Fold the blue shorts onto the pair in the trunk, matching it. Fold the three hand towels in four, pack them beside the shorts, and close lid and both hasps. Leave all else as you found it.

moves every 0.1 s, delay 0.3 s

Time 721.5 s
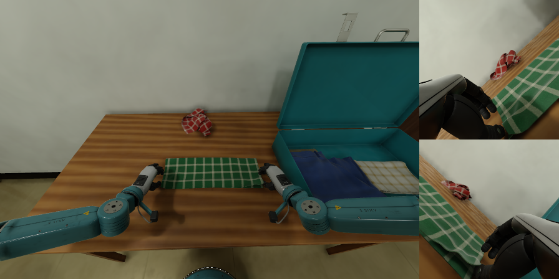C545 R554630327489588546485453587022t515528624i521566625m504565625e621559267 L449630326508588546490547412023t515472624i521434625m504435625e379574255 E500546

R502482498491492497500 L496483498491508502500
R501482498492493498500 L497482499492507502500
R501484499494494498500 L498483499494506501500
R501486499495495499500e503484498 L499485499495505501500
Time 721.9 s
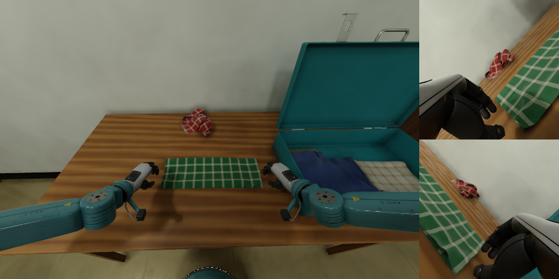C545 R557625325491593535474463589022t515528624i521566625m504565625e626552263 L445625324507593536480537409023t515472624i521434625m504435625e375566254 E500546

R500488500496496499500 L499489499496504501500
R500491500497497500500 L500492499497503500500
R500495500 L500495499
hold
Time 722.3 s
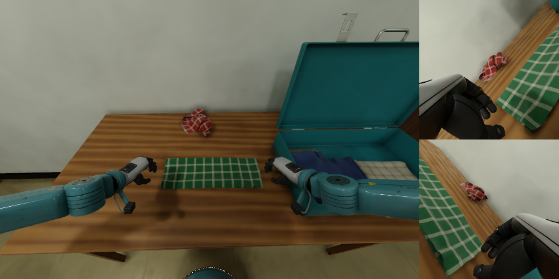C545 R557618324491596527466472590022t515528624i521566625m504565625e628545261 L444618323508596527471528408023t515472624i521434625m504435625e372559254 E500546

hold
hold
hold
hold
R501501500
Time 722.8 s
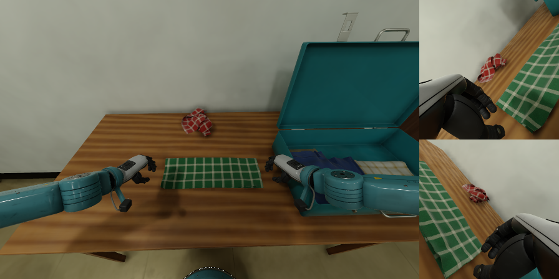C545 R557616324490596525464473589022t515528624i521566625m504565625e629542260 L444616323509596525470527408023t515472624i521434625m504435625e371556254 E500546

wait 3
R495498502499496499500t500495500i500505500m500505500 L505499505499504501500t500505500i500495500m500494500
R489497503498492498500t500489500i500511500m500511500 L512497509498508502500t500511500i500489500m500489500e504496514
R484497504497487498500t500484500i500516500m500515500 L519496513497512502500t500516500i500485500m500484500
R480496505497484498500i500512500m500512500e492492516 L522496516497515502500
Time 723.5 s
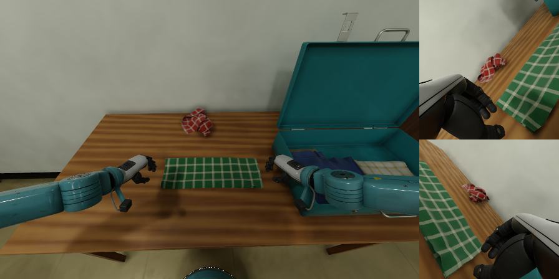C545 R557616324490596525464473589022t515528624i521566625m504565625e629543260 L444616323509596525470527408023t515472624i521434625m504435625e371556254 E500546

R477496505497483497500e489491520 L525496516497517502500
R475496504497482497500e484483526 L526496516497517502500
R475497504497482498500e479476530 L526498515496517502500
R475498505496482498500e475474531 L526499515496517502500
